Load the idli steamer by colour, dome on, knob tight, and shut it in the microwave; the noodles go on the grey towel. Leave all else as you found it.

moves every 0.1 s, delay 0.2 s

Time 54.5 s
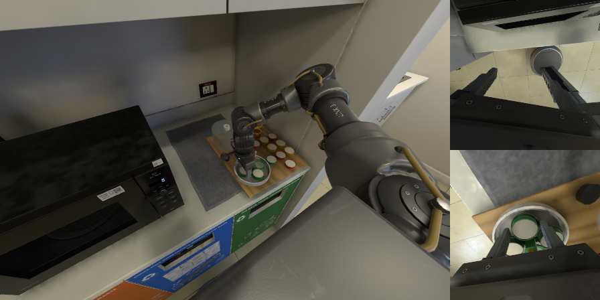C546 R524655367511599506458500591062e566551364 L391570251500600500598500521110e368495193 E468546

R505464503498500504500
R512467506498500506500
R524475513497500507500
R534486518496500507500
R542494523496500507500
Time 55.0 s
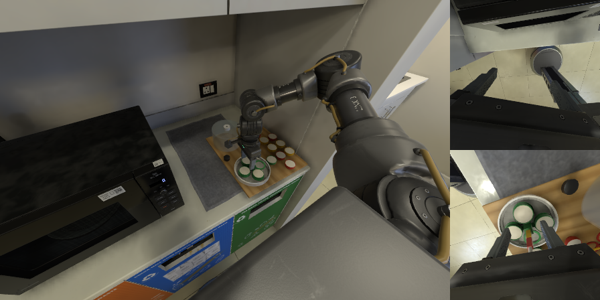C546 R531639371502600501458500591062e580542361 L391571251500600500598500521110e368495193 E468546

R546498525496500507500
R547500525497500507500
R546502524497500508500
R539509520497500507500
R531518517497500507500
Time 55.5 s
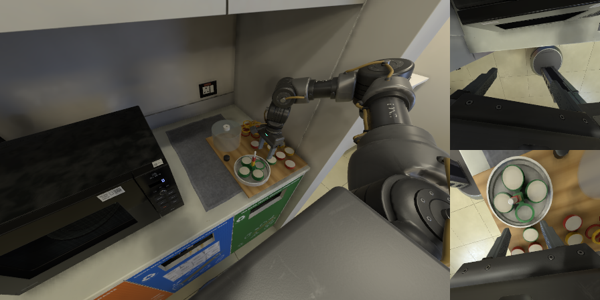C546 R551638382490599495458500591062e603545351 L391570251500600500598500521110e368495193 E468546

R519527511497500506500
R509531506497500506500e499511502
R503527502498500504500
R500518500
R499508499500500501500
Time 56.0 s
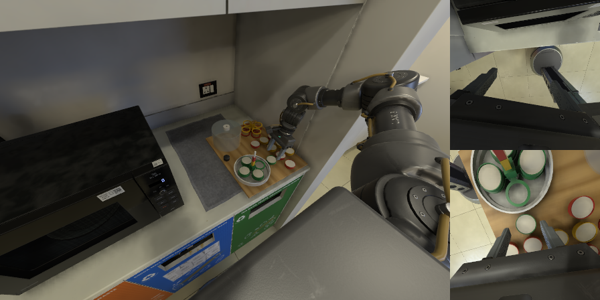C546 R561650387479597490458500591062e605551349 L391570251500600500598500521110e368495193 E468546

R499502499
hold
hold
hold
hold
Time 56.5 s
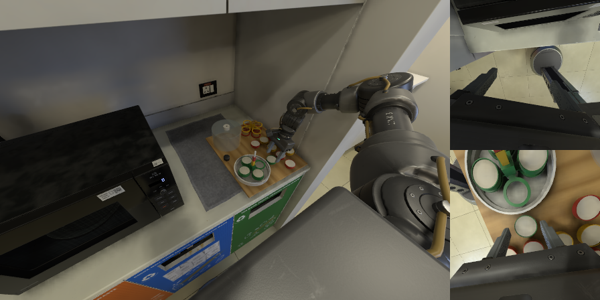C546 R560652387478597490458500591062e605552350 L391570251500600500598500521110e368495193 E468546

hold
R500503500
R500506500
R500511501
R500513501
R500513500
R500509500
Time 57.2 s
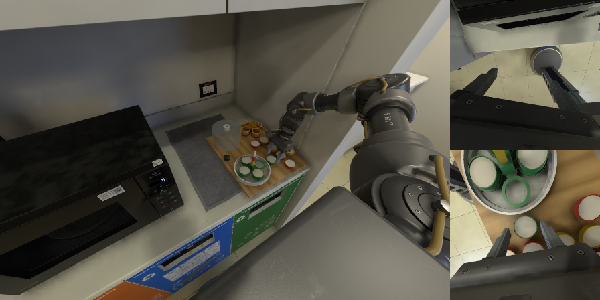C546 R560656388478597490458500591062e603554351 L391570251500600500598500521110e368495193 E468546

R500505500
hold
hold
R500499500500500500486
hold
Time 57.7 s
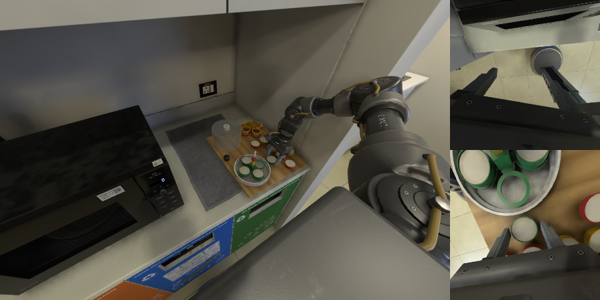C546 R560659388478597490458500591062e602555351 L391570251500600500598500521110e368495193 E468546

R500500500
hold
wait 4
R500496500
R499491499
R497482499
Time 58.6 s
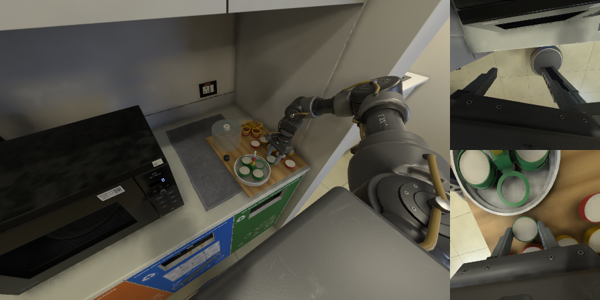C546 R560658388478597490458500591051e603555351 L391570251500600500598500521110e368495193 E468546

R494476497
R486475493
R477481488
R469492484
R467501483
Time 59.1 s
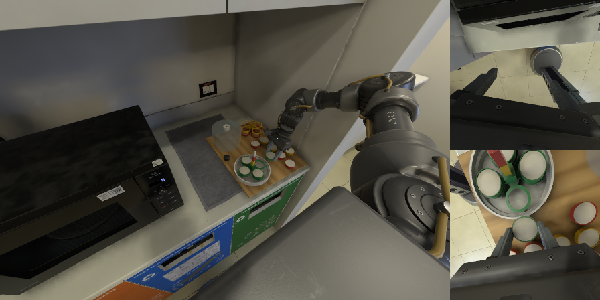C546 R555648385478597490458500591051e604551350 L391570251500600500598500521110e368495193 E468546

R474504486
R483503491
R492502495
hold
hold
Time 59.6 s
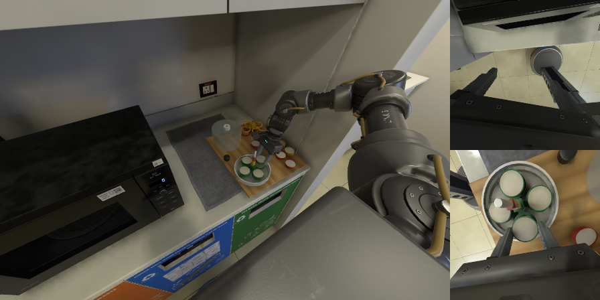C546 R544649379479597490458500591051e601551352 L391570251500600500598500521110e368495193 E468546

hold
hold
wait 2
R501503500
R501507501e498501502
R501510501e497502503
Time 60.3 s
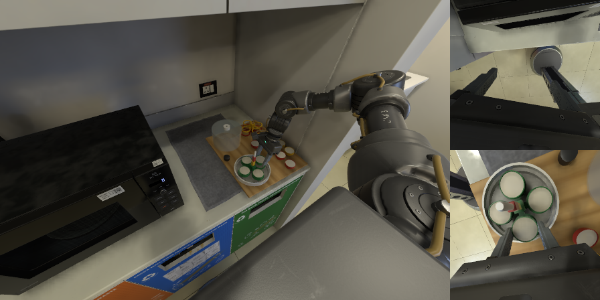C546 R544649379478597490458500591051e601551352 L391570251500600500598500521110e368495193 E468546

R500511500e497503503
R500510500e497504501
R500509499e498505502
R500505500e498502501
R500503500
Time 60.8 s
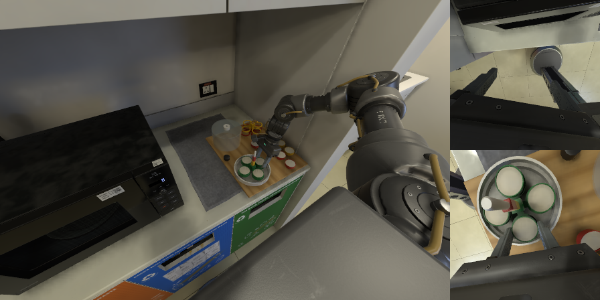C546 R544654379478597490458500591051e599553353 L391570251500600500598500521110e368495193 E468546

R500502500
hold
hold
R500500500500500500511
hold
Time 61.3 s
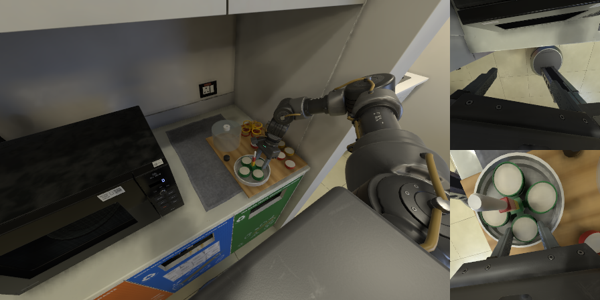C546 R544656379478597490458500591051e599554353 L391570251500600500598500521110e368495193 E468546

hold
hold
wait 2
R500496499
R500491499500501500476
R500482500501503501500
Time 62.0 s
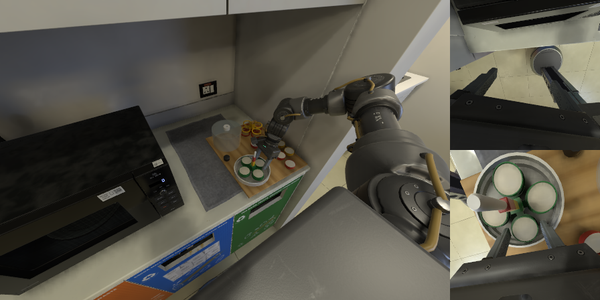C546 R544656379478597490458500591062e599554353 L391570251500600500598500521110e368495193 E468546

R500475501501506502500
R499469503501510503500
R499469505501514504500
R499475513501516504500
R499482521501518505500
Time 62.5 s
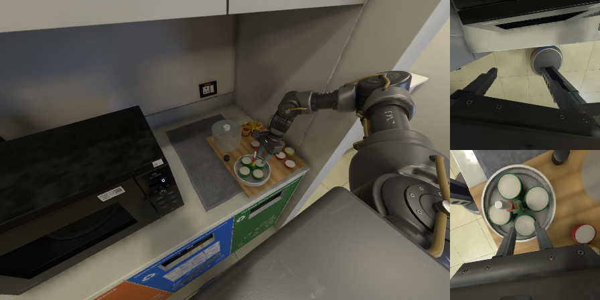C546 R544645380474596494468497595038e606550349 L391570251500600500598500521110e368495193 E468546

R499490529501518505500
R499496535502518505500
R499499538502518505500
R500500539502518505500
R500499539502518505500
